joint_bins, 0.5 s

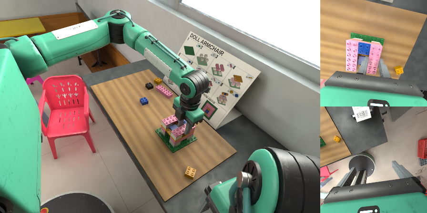R joints 114 69 -90 122 -71 104 -125, 441 -334 268, 0 0 -100, 0 -100 0, 110. L joints 97 20 -101 92 95 -81 81, 595 31 93, 2 -1 -100, 19 -98 1, 31. Torso joints 605. Base. Camera 288 -346 642, 34 64 -69, 92 -39 8

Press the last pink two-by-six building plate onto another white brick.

128 128 128 129 128 128 128 255 130 127 130 127 131 124 126 95 128 128 128 128
